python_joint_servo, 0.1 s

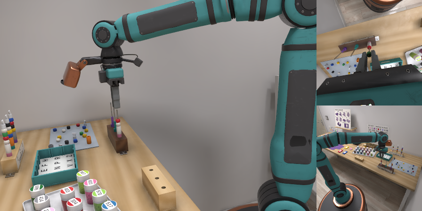R joints 54 -7 106 0 80 -35, 373 -425 162, 0 0 -100, 32 95 0, 13. Base. Camera 796 363 379, -58 -77 -25, -79 62 -6
arm.servo_j([0.935, -0.115, 1.856, -0.004, 1.398, -0.607])
arm.gripper.move(0.013)
base.move(0.000, 0.000, 0.000)

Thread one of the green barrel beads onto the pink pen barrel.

arm.servo_j([0.936, -0.113, 1.864, -0.004, 1.388, -0.608])
arm.gripper.move(0.000)
